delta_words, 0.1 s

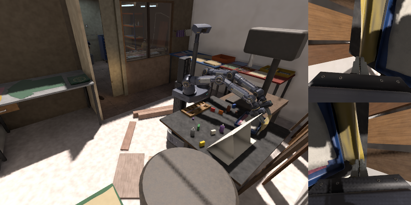R 945 834 1072, 45 75 -49, 51 -66 -55, 2. L 1083 834 1197, 45 75 -48, -51 66 55, 2. Base. Camera 1759, 0 51 86, 100 0 0

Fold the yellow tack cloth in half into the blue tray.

R left 11 down 14 away 12 tipaway 1 tipleft 1 open 2 L left 11 down 14 away 12 tipaway 1 tipleft 1 open 3 B500500500
